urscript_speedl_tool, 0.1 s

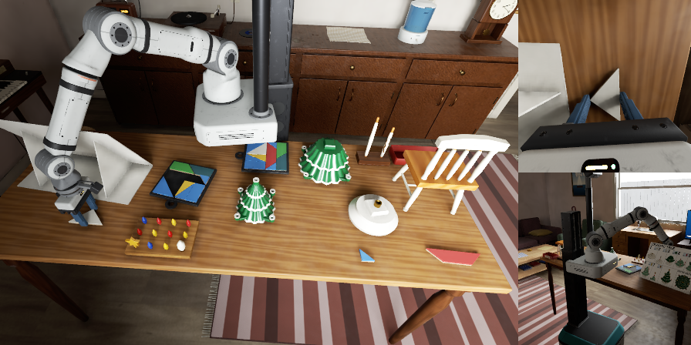R -528 755 553, -1 100 0, -7 0 -100, 54. Base. Camera 774, 1 71 71, 100 -2 0

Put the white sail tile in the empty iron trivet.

speedl(in_tool([0.000, -0.002, -0.102, 0.00, 0.00, 0.00]), a=5)
rq_move(152)
set_base([0.000, 0.000, 0.00])
